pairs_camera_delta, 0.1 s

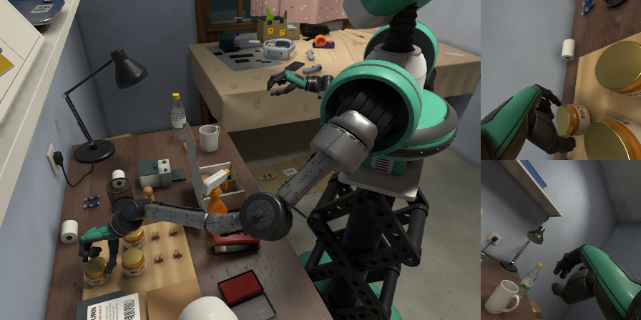R 128 -285 1348, -82 41 40, -56 -70 -44, 13, tips 15 33 124, 24 61 125, 7 61 125, -10 40 66, -22 39 59. L -386 279 893, -23 96 16, 92 27 -29, 44, tips 15 -7 124, 15 -87 125, 6 -43 74, -10 -40 66, -21 -39 59. Base. Camera 821, 0 -81 -58

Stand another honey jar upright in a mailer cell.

R: position x=+0 y=+0 z=+0 grip=+1 thumb thumb_x=+0 thumb_y=+0 thumb_z=+0 index index_x=+0 index_y=+0 index_z=+0 middle middle_x=+0 middle_y=+0 middle_z=+0 ring ring_x=+0 ring_y=+0 ring_z=+0 little little_x=+1 little_y=+0 little_z=-1 | L: position x=+0 y=+0 z=+0 grip=-8 thumb thumb_x=+0 thumb_y=-5 thumb_z=+0 index index_x=+0 index_y=+6 index_z=+0 middle middle_x=+0 middle_y=+0 middle_z=+0 ring ring_x=+0 ring_y=+0 ring_z=+0 little little_x=+0 little_y=+0 little_z=-1 | base forward=+0 left=+0 turn_left=+0.0
